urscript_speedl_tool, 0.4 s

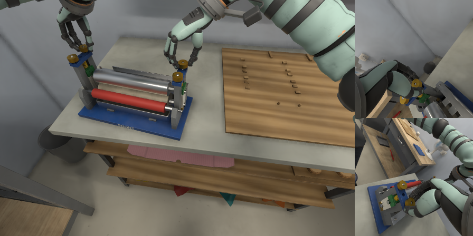R 14 224 349, -4 100 5, -98 -3 -21, 21, tips 13 22 105, 17 55 106, 4 55 105. L -254 225 428, 0 100 1, 95 1 -31, 20, tips 13 -23 105, 18 -55 106, 4 -56 105. Base. Head 0 34. Camera 401, 0 78 62, 100 0 0

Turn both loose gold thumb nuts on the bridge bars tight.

speedl(in_tool([-0.001, 0.000, -0.001, 0.09, -0.04, 1.52]), a=5) # right
rq_move(247) # right
set_thumb([0.004, 0.028, -0.010]) # right
set_index([0.000, -0.014, -0.007]) # right
set_middle([-0.001, -0.004, -0.005]) # right
speedl(in_tool([-0.002, 0.002, 0.001, -0.01, 0.00, 1.51]), a=5) # left
rq_move(244) # left
set_thumb([0.001, -0.025, -0.007]) # left
set_index([0.000, 0.014, -0.004]) # left
set_middle([0.000, -0.001, -0.002]) # left
set_base([0.000, 0.000, 0.000])
set_head([0.00, 0.00])
